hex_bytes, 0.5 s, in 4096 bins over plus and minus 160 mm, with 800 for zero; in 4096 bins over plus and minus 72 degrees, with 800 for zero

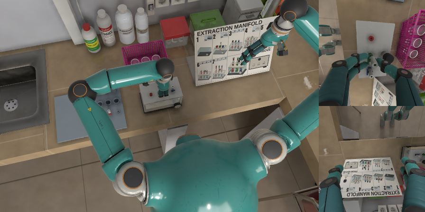R 390 770 538, -1 100 -1, -97 -1 -23, 126, tips 0 -75 146, 12 74 147, -12 74 147. L 11 983 512, -5 99 16, -22 -17 96, 16, tips 0 17 146, 12 -16 146, -12 -16 147. Base. Camera 1156, 0 92 40, 100 -1 0

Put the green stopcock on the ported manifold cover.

80080080080080080000080080080080080080080080080079E7F985E800800800FDB800800800800800800800800800800800800
